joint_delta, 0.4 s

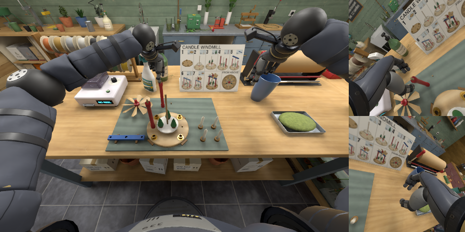R joints 105 64 -84 106 67 -94 68, 549 -359 260, 0 0 -100, 87 -50 0, 35, tips 15 22 124, 24 72 125, 6 72 125, -10 41 66, -21 39 59. L joints 96 20 -82 77 65 -77 51, 665 41 215, 1 0 -100, -99 14 0, 41, tips 15 -19 125, 24 -75 125, 7 -75 125, -10 -40 66, -22 -39 60. Torso joints 714. Base. Head -3 49. Camera 128 -4 523, 66 -3 -75, -5 -100 0

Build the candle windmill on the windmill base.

R500501500501500500500501t500500500i500500500m500500500r500500500l500500500 L442512484523455539528485t500491500i499509500m499509501r500500500l500500500 B500500500 E499500
